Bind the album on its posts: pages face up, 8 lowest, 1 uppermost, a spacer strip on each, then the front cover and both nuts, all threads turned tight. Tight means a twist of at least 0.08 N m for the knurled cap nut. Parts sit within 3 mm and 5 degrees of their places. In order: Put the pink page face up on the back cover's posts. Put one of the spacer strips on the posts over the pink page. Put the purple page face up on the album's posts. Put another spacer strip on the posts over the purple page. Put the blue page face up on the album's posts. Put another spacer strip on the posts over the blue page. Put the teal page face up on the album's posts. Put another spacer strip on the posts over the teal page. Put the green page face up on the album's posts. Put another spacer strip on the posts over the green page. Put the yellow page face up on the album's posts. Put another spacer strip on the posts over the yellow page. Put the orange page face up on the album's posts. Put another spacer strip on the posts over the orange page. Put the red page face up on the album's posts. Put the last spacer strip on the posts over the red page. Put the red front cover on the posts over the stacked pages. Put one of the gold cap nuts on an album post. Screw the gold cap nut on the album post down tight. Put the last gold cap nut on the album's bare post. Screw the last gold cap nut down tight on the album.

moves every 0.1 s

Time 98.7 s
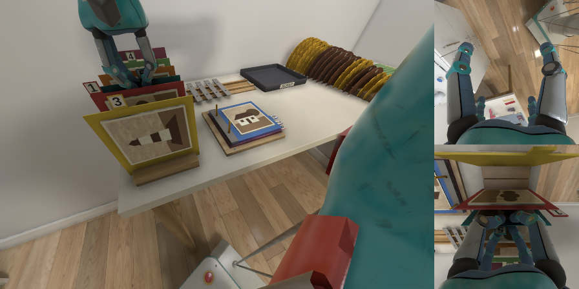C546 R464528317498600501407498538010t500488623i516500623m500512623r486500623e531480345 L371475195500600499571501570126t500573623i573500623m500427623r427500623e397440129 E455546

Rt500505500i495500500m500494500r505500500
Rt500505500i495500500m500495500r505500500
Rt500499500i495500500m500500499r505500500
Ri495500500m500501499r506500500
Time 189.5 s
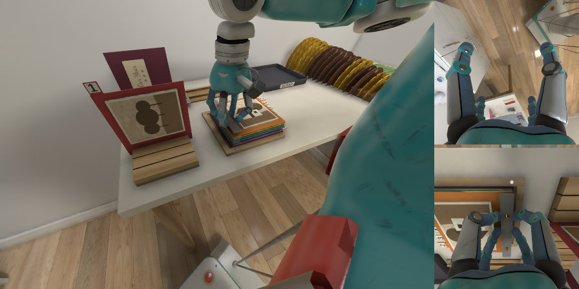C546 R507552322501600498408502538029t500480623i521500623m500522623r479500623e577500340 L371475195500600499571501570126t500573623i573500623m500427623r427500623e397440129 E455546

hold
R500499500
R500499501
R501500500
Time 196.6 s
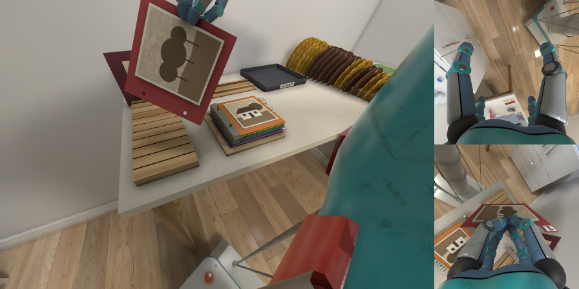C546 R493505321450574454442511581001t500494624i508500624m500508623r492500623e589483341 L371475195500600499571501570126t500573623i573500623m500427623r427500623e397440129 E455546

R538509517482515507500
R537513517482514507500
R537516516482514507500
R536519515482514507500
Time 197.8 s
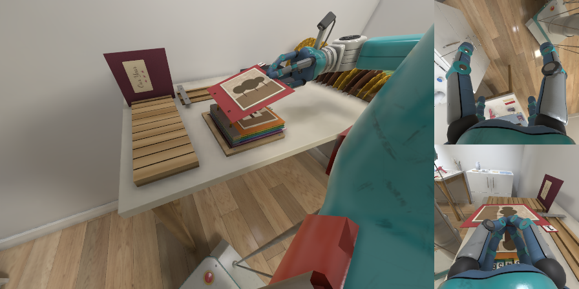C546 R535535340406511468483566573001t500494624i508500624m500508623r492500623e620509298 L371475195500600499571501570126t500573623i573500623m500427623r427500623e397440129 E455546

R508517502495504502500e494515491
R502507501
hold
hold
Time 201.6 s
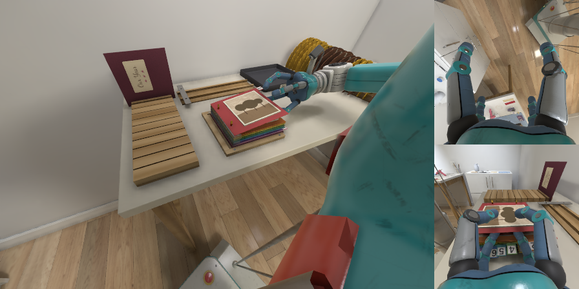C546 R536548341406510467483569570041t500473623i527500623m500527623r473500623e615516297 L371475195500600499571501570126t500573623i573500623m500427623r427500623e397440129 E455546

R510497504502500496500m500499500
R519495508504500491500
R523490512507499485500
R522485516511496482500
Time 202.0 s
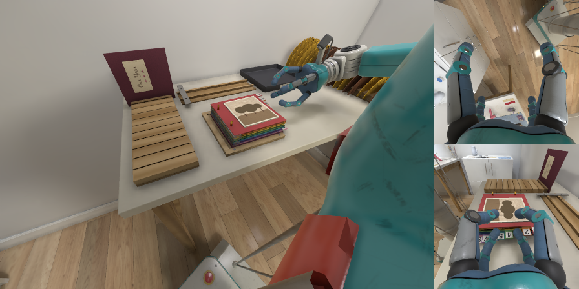C546 R544545345410528468493565576040t500474623i527500623m500527623r473500623e620508299 L371475195500600499571501570126t500573623i573500623m500427623r427500623e397440129 E455546

R511479522514491484500
R498476525515485487500
R486477524516482490500
R478480520516481492500
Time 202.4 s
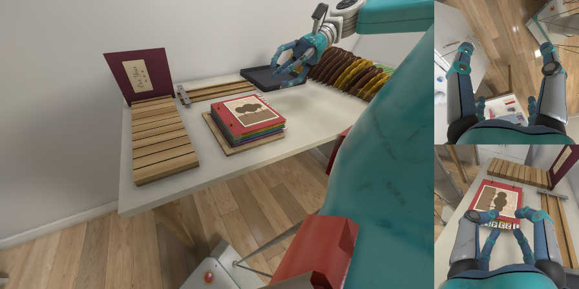C546 R542537355425552459485548587040t500474623i527500623m500527623r473500623e618496313 L371475195500600499571501570126t500573623i573500623m500427623r427500623e397440129 E455546

R471485514516480493500
R466488510517480493500
R461491507517481492500
R458493504517482492500
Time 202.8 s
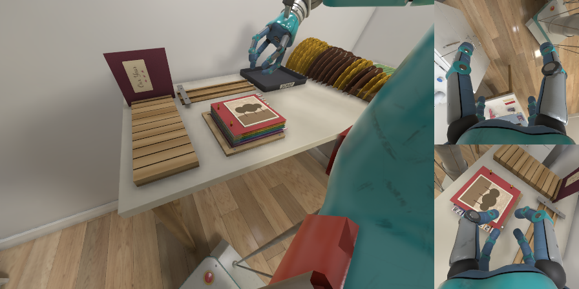C546 R527533359446571455463528589040t500474623i527500623m500527623r473500623e606491328 L371475195500600499571501570126t500573623i573500623m500427623r427500623e397440129 E455546

R456495502517482493500
R455497501517481493500
R455499501517481493500
R456502500517481493500
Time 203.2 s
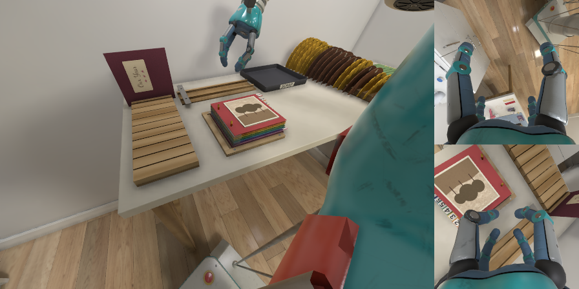C546 R510533360464585461444514581040t500474623i527500623m500527623r473500623e588492339 L371475195500600499571501570126t500573623i573500623m500427623r427500623e397440129 E455546

R457506500517481493500
R458510501517481492500
R459515501517481492500
R460519501516481492500
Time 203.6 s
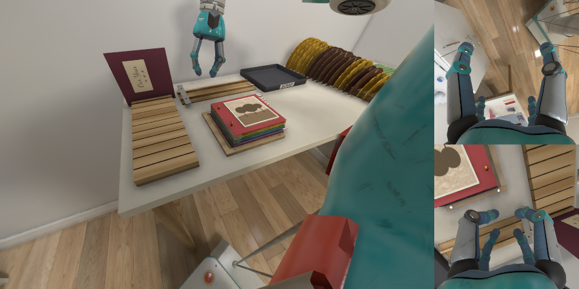C546 R490540361487597479421502561040t500474623i527500623m500527623r473500623e567493345 L371475195500600499571501570126t500573623i573500623m500427623r427500623e397440129 E455546

R462522501516481493500
R465524500515482493500
R474523500512487495500
R483520500508492497500
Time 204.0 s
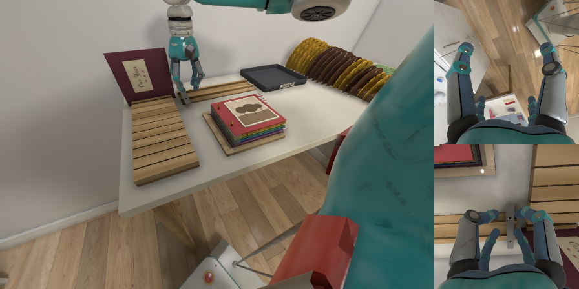C546 R476550361499600497409500541040t500474623i527500623m500527623r473500623e548496344 L371475195500600499571501570126t500573623i573500623m500427623r427500623e397440129 E455546

R493511500504496498500
hold
hold
R501499499
hold
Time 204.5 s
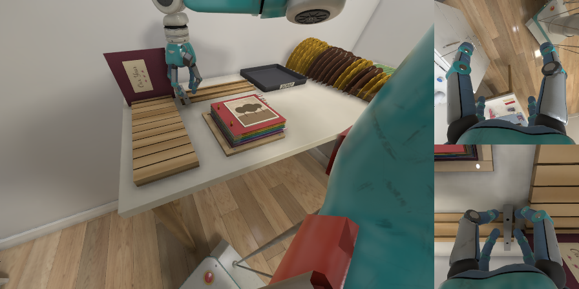C546 R475552361500600499408501539040t500474623i527500623m500527623r473500623e545497343 L371475195500600499571501570126t500573623i573500623m500427623r427500623e397440129 E455546

hold
hold
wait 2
R500505499
R499511499
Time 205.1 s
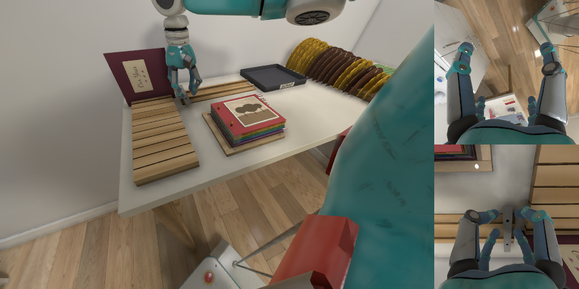C546 R475553361500600499408501539040t500474623i527500623m500527623r473500623e545497343 L371475195500600499571501570126t500573623i573500623m500427623r427500623e397440129 E455546

R499512499500500501500
R500510499
R501509499
R500508499
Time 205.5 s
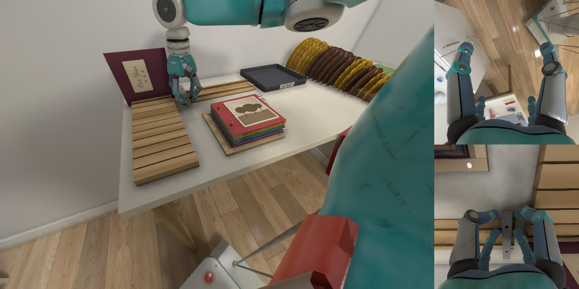C546 R475559361500600499408500539040t500474623i527500623m500527623r473500623e545500342 L371475195500600499571501570126t500573623i573500623m500427623r427500623e397440129 E455546

R500505499
R500503500
R500502500
R501501499
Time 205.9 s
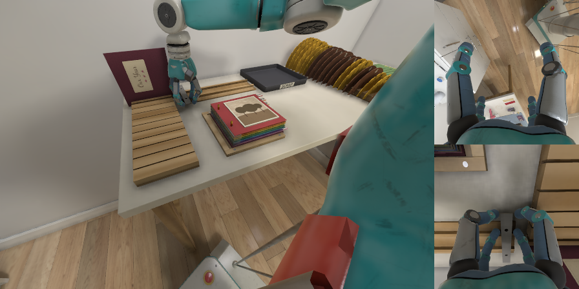C546 R475561361500600499408500539040t500474623i527500623m500527623r473500623e544501341 L371475195500600499571501570126t500573623i573500623m500427623r427500623e397440129 E455546

R501500499
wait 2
Rt500505500i495500500m500495500r505500500
hold
Rt500505500i495500500m500495500r506500500
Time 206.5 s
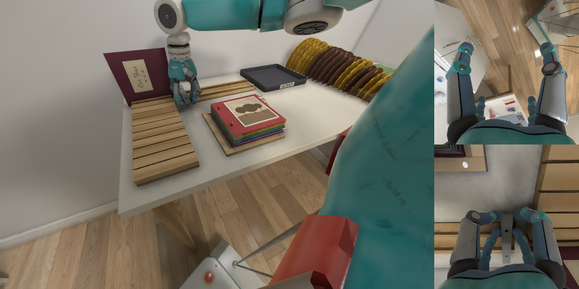C546 R475561361500600499408500539035t500476623i525500623m500525623r475500623e544501341 L371475195500600499571501570126t500573623i573500623m500427623r427500623e397440129 E455546

Rt500501499i499500499m500498499r502500499
Rt500504498i494500497m500494497r507500497
Rm500493497
Ri494500498m500494498
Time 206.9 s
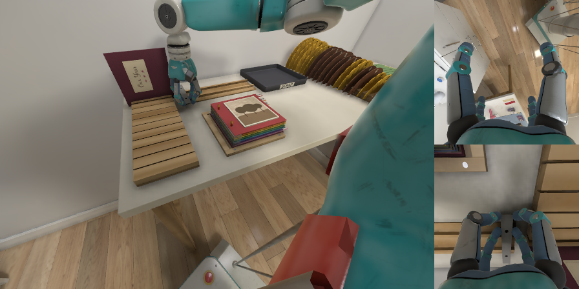C546 R475561361500600499408500539029t500479622i522500622m500521622r479500623e544501341 L371475195500600499571501570126t500573623i573500623m500427623r427500623e397440129 E455546

Ri495500499r505500498
hold
hold
R501489499
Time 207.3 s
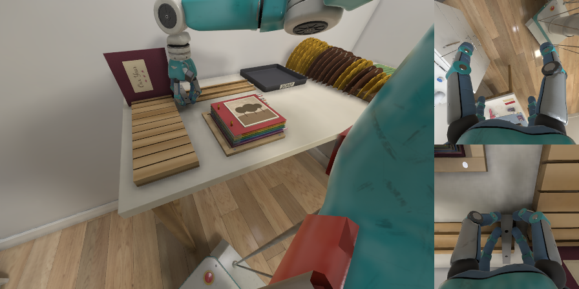C546 R475561361500600499408500539029t500479622i522500622m500521622r479500622e544501341 L371475195500600499571501570126t500573623i573500623m500427623r427500623e397440129 E455546

R502478497
R508467489e513486508
R516461479
R524460469499500500500
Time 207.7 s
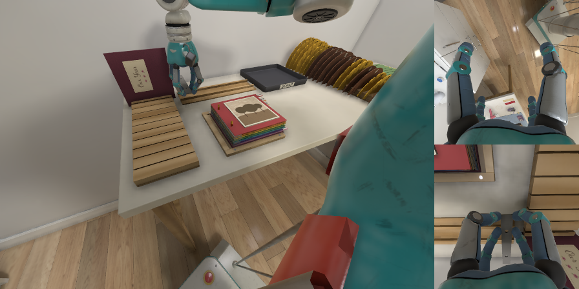C546 R478549356499600500408500539029t500479622i522500622m500521622r479500622e550496344 L371475195500600499571501570126t500573623i573500623m500427623r427500623e397440129 E455546

R530465462
R533473457499500499500
R535482454498500498500
R537492452
